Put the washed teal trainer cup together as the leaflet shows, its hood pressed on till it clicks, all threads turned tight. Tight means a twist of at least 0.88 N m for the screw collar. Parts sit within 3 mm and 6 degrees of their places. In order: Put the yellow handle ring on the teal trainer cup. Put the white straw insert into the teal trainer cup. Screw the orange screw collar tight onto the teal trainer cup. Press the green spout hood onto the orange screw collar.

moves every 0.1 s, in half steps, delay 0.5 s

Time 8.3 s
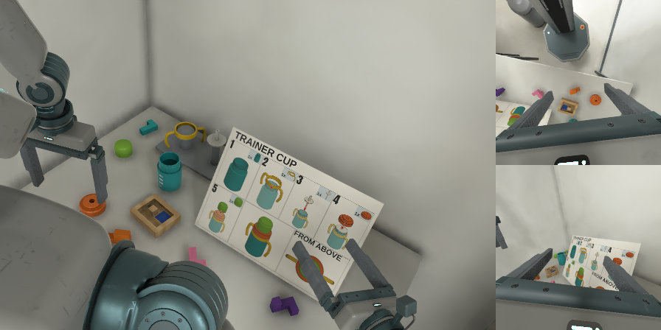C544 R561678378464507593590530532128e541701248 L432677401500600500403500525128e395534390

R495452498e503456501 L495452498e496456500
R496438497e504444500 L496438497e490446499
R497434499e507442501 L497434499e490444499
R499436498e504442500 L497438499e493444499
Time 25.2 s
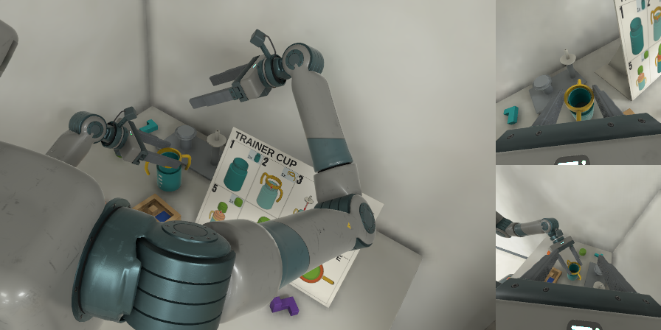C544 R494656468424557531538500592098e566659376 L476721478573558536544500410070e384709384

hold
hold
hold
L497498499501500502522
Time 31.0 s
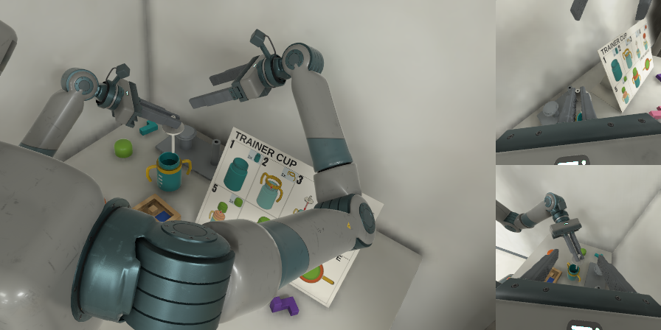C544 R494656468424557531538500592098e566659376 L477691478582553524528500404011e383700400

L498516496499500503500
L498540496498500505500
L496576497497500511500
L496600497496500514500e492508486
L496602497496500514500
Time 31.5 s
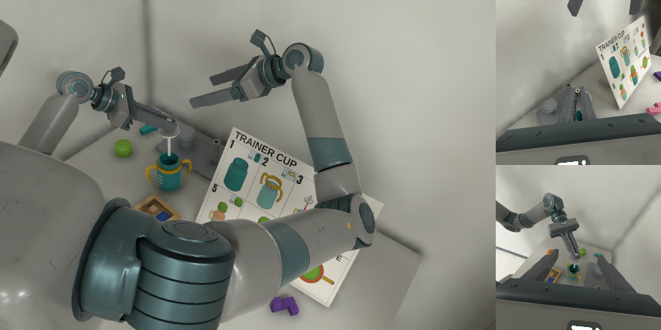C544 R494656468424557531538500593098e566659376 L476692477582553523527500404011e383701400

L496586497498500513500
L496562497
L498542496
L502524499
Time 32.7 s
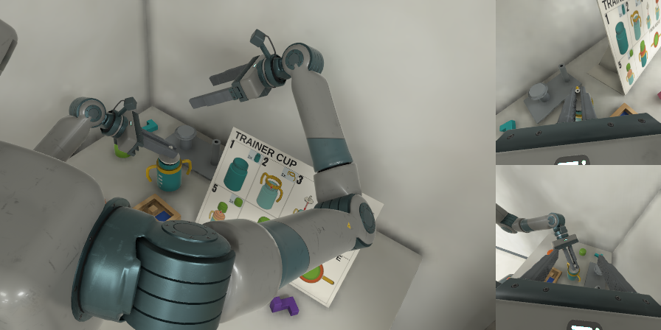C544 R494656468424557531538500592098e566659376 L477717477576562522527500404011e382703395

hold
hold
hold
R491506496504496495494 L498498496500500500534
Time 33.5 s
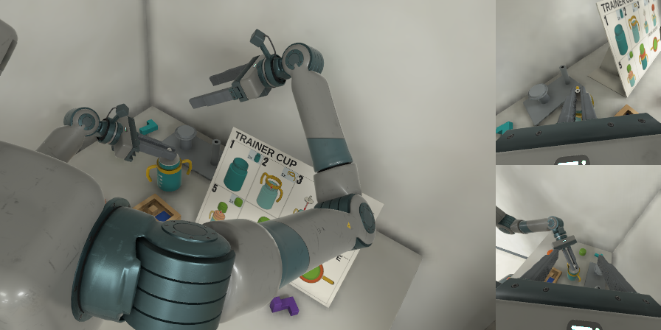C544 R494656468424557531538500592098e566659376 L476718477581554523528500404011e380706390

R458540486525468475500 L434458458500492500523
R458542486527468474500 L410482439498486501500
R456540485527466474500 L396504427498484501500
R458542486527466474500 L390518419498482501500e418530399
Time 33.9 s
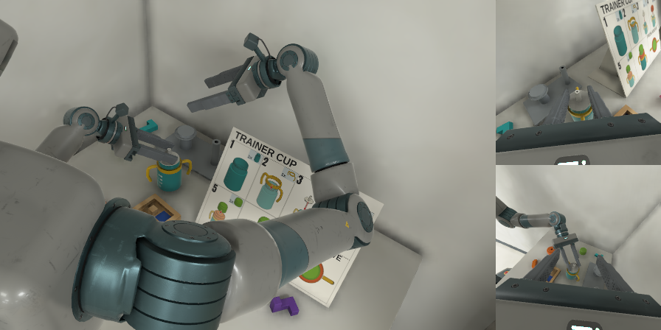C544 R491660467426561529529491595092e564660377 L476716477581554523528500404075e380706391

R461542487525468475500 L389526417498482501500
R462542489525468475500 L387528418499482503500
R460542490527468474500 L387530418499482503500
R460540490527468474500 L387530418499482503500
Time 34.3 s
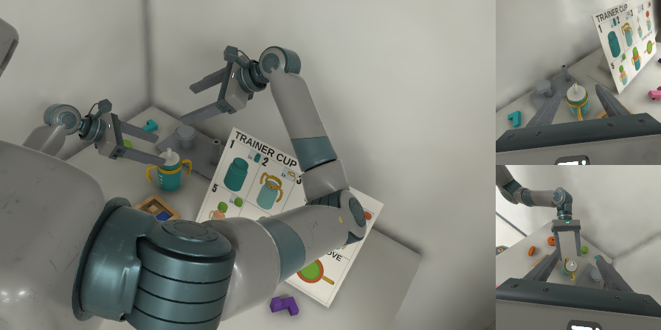C544 R485666466429566525511475596092e562661378 L465711470579554528533500406088e374708386

R462540489527466474500 L386530416499480503500
R461540487525466475500 L389528417499480503500
R461540487523464476500 L392528418499482503500
R461540487522464477500 L408522431498484501500
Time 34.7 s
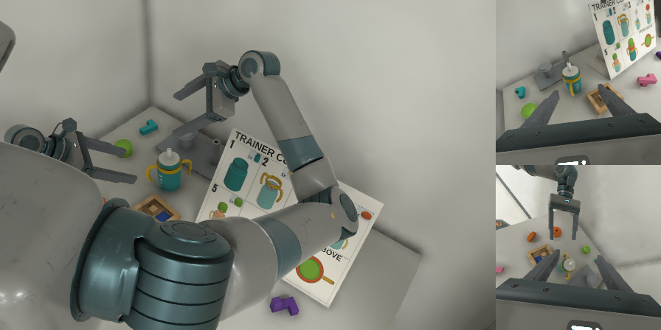C544 R478673464435573523489461591092e559662381 L446716457575555536543500410098e360713367

R461542487519462476500 L427518446498488501500
R461542487517460477500 L455510468
R461542487515460478500
R462542489515458481500
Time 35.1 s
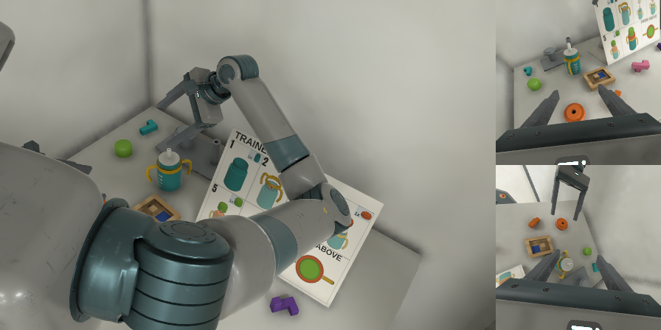C544 R471681462443579522462451578092e555662384 L425721442569557545554500416098e345712339

R461542487515458481500
R463540486515458478500
R463538486515458478500
R463538486515458478500
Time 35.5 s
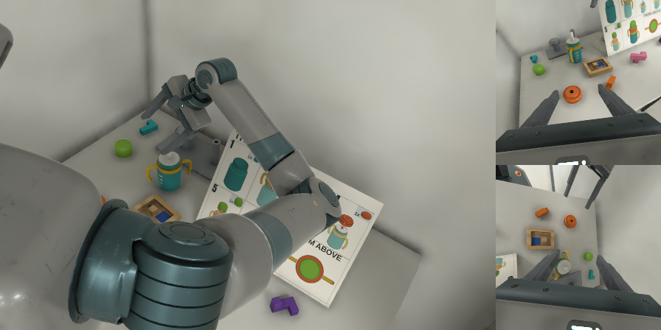C544 R465688461448583519442450564092e552662387 L416723435567557548558500419098e341710328

R463540486515460481500
R463540486515460481500
R464540488516458480500
R464540488515458478500
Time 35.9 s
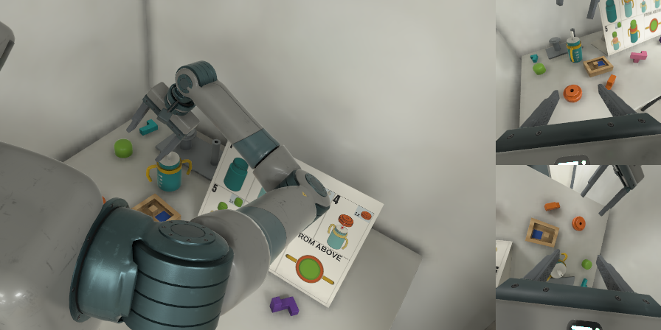C544 R458696459456589514421454540092e545662392 L416724435567557548558500419098e340709327

R464540488514458479500
R461540487510456481500
R461540487508456482500
R463540486507454483500
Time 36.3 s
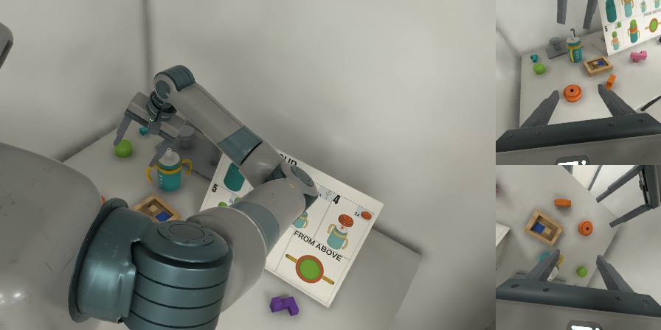C544 R451703457463592512409462516092e539661395 L416724435567557548558500419098e340709327

R463538486505454484500
R465538485503454485500
R463538486501454486500
R465540485501454486500
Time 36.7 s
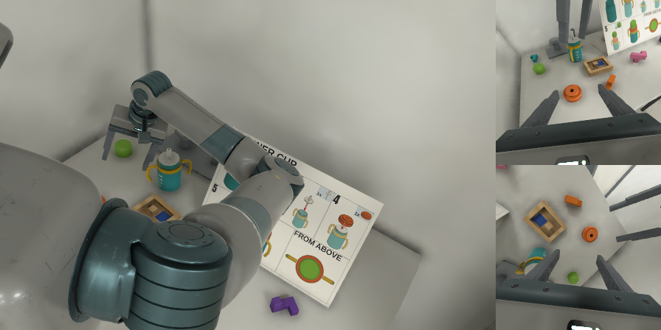C544 R446709456471595510404471493092e534661398 L416724435567557548558500419098e340710327

R465538485501454486500
R463538486503454485500e442488520
R463538486503454485500
R464538488503454485500
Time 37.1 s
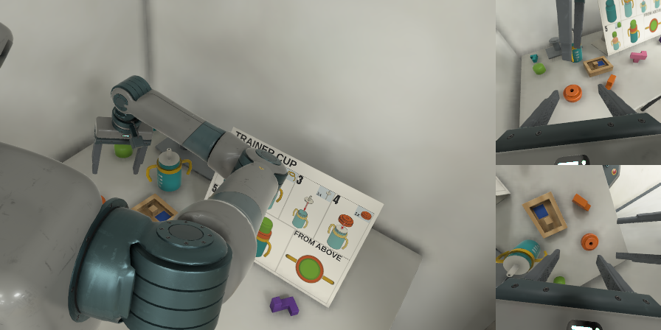C544 R439716454478597505407481468092e526660402 L416724435567557548558500419098e340710327

R467538489503454485500
R467538489503454485500
R467536489503456485500
R469530489502462487500
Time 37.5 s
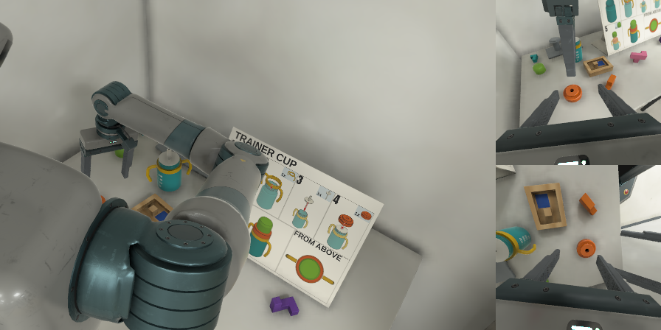C544 R433723452485599501418488444092e516659405 L416724435567557548558500419098e340709327

R477522492501470490500
R487512493502482495500
R495506496
hold
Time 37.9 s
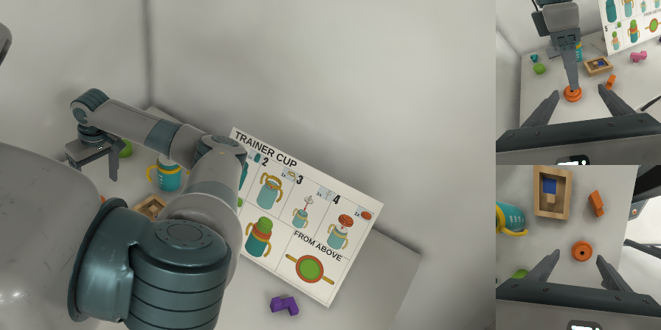C544 R426731450495600499438497422092e503657408 L415724435567557548558500419098e340709327

hold
hold
hold
hold
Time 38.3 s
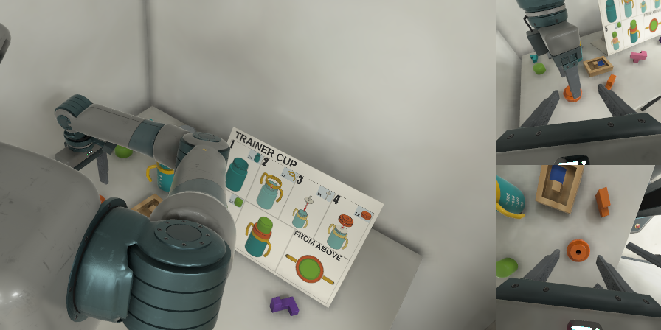C544 R423734449500600500449500414092e498657409 L415724435567557548558500419098e340709327

hold
R505496497 L503500496
L504500495
hold
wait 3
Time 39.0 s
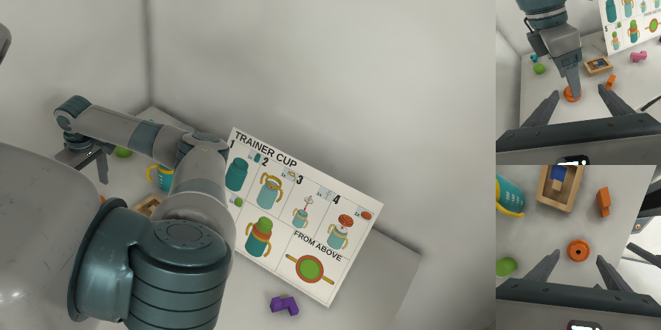C544 R423734449500600500449500414092e498657409 L415724435567557548558500419098e340709327

R501518497
R501538497 L502498499
R500556496500498500500
R500560496
R498554496
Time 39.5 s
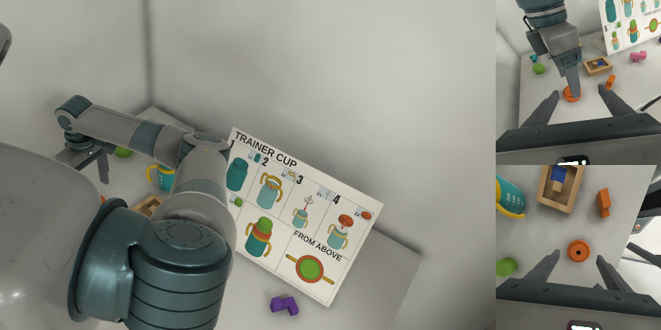C544 R423734449500600500449500414092e498657409 L416724435567557548558500419098e340710327

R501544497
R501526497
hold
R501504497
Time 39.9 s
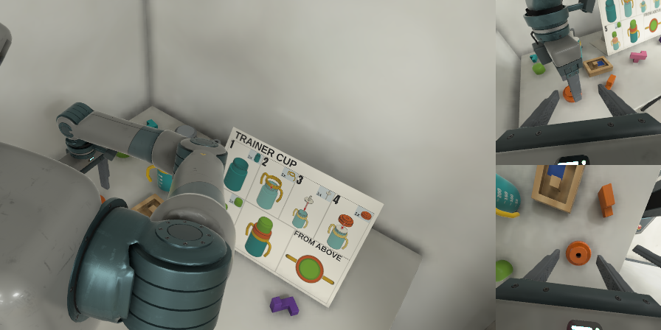C544 R423740449500600500449500414092e497659408 L416724435567557548558500419098e340710327

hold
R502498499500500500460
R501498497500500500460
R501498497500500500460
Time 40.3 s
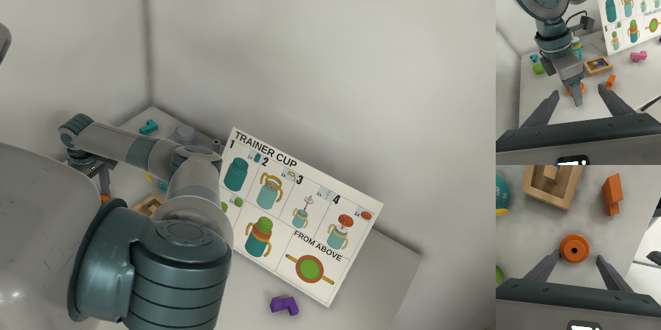C544 R423748449500600500450500414092e494663405 L416724435567557548558500419098e340710327

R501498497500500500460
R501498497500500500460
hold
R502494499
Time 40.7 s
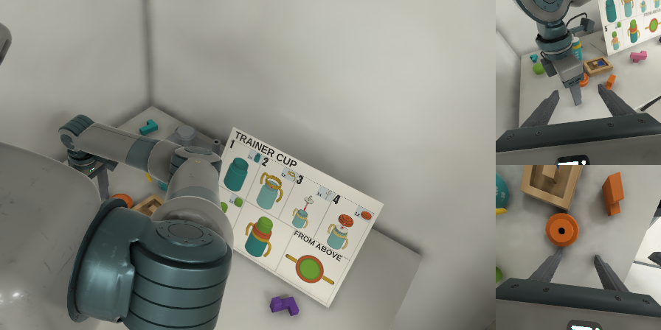C544 R423748449500600500450500414052e494664405 L416724435567557548558500419098e341710327

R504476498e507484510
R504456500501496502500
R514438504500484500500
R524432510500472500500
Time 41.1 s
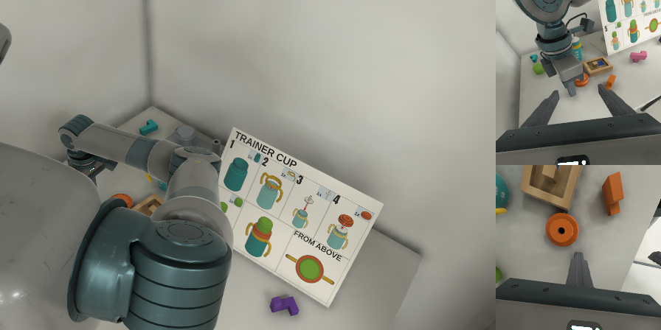C544 R423748449500600500450500414000e494664405 L416724435567557548558500419098e341710327

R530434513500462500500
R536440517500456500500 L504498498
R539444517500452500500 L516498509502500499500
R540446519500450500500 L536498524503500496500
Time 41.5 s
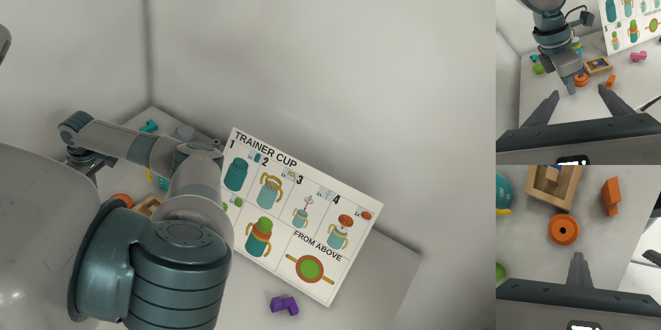C544 R423744449500600500451500413000e495662407 L416724435567557548558500419098e341710327

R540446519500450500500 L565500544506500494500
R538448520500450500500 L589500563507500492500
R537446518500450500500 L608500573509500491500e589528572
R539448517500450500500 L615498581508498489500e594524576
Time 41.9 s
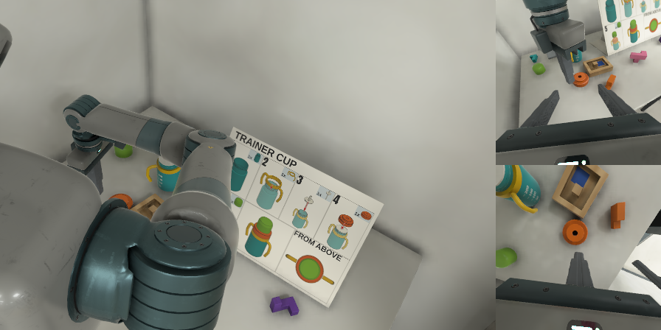C544 R428733452500600500471500404000e501655410 L416724435567557548558500419098e340710327

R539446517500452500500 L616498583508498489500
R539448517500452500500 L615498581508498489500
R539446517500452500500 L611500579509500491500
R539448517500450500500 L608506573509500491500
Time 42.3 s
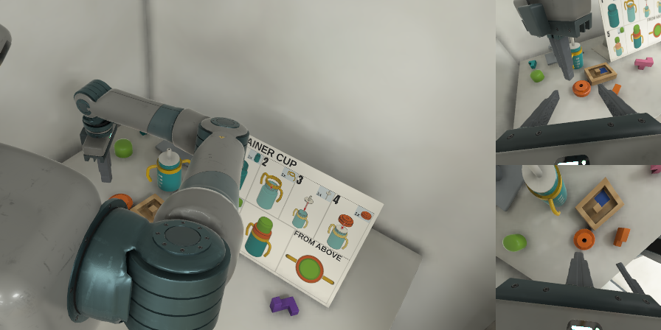C544 R434725456500600500499500400000e507649412 L427724443569553549558500419098e348713333

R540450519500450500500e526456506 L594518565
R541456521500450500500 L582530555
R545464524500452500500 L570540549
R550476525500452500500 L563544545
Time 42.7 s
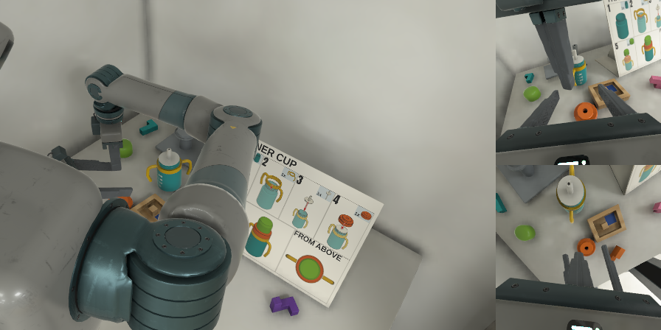C544 R441716459500600500527500404000e512642413 L446725457572547552559499419098e364717345

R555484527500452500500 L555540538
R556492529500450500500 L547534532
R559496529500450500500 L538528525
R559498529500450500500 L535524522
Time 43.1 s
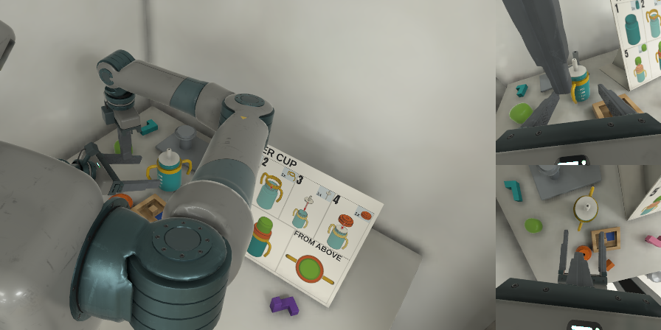C544 R447709463500600500554500416000e517635414 L462728468573543553558500419098e377717355

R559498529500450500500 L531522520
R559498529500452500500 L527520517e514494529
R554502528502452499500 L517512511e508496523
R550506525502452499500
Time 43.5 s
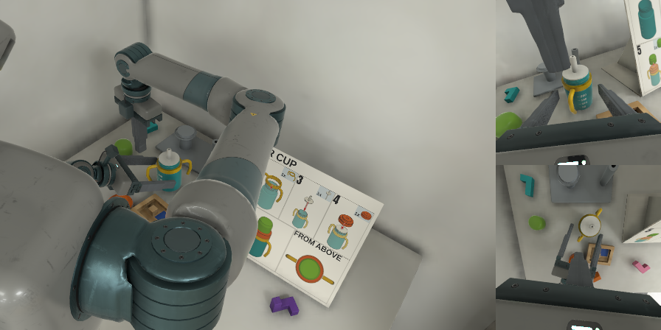C544 R456706468500600500575500434000e522632414 L471735475573543553558500419098e385715362

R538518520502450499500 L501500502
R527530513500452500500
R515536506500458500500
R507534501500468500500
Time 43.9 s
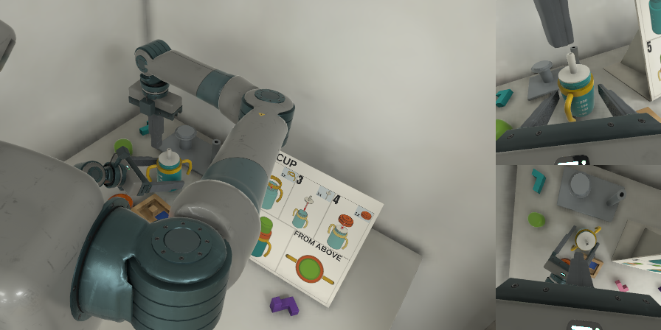C544 R467707474500600500592500461000e527630413 L476739479573543553559500419098e389714366

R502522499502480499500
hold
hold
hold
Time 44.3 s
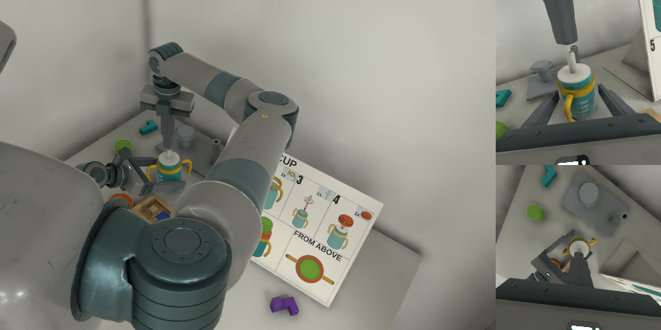C544 R473711476500600499599500488000e527632412 L477740479573543553559500419098e389714367

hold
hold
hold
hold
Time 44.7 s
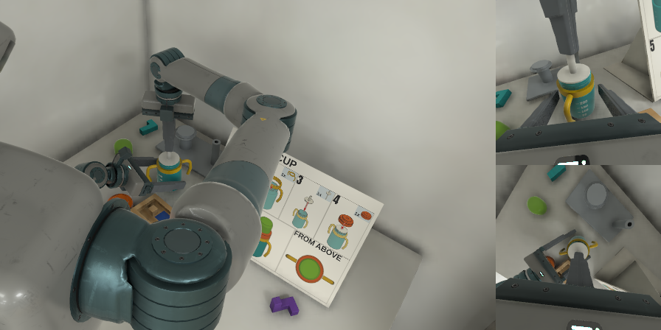C544 R473713477500600500600500497000e527633412 L477740479573543553559500419098e389714367

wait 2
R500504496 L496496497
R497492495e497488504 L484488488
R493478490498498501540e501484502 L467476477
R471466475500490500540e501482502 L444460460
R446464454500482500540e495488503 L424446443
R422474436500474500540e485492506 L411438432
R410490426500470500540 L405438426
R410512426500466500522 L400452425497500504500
